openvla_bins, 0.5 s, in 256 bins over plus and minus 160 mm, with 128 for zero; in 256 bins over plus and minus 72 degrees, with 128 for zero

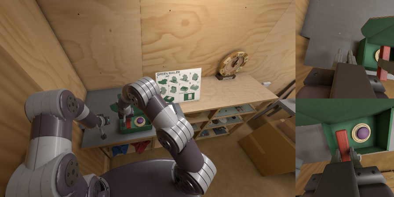R -141 148 800, -3 55 83, 98 -14 12, 31. L -294 156 771, -12 15 98, 98 -16 14, 19. Base. Camera 1726, 0 -67 -75

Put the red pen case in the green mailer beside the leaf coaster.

123 131 161 128 128 128 72 128 128 128 128 128 128 52 128 128 128
